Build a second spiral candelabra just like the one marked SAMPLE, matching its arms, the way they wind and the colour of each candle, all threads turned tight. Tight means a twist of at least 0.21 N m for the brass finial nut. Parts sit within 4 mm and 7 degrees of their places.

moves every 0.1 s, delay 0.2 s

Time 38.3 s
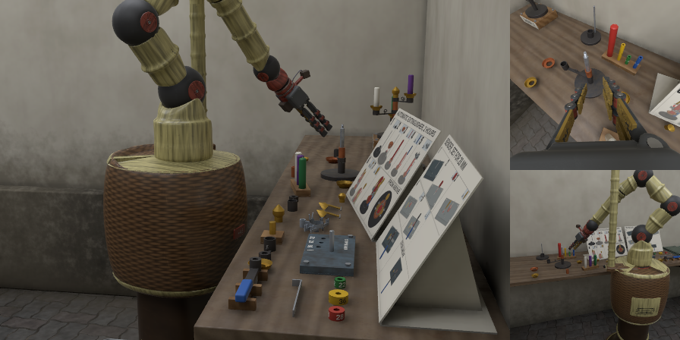C513 R552585753562570536550501413035e456466677

R480466457499491501500
R481471458499493501500
R484482464499495500500
R486493468499496500500
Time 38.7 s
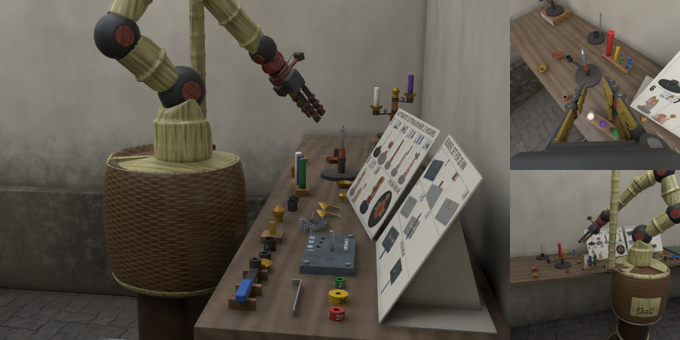C513 R544570735556570545562501422035e436462662

R486509468499496501500
R485523465499495501500
R483534463498494502500
R482538461498493502500
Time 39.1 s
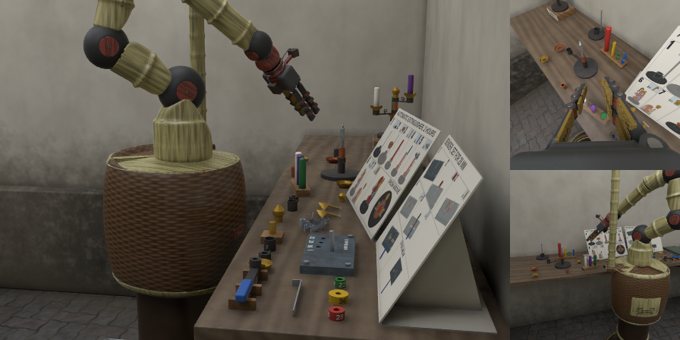C513 R538570721552570548567501426035e420464661

R482540461498493502500e505513530
R483541462498494501500
R483542462497494502500e530502523
R484541463497494502500e541498516
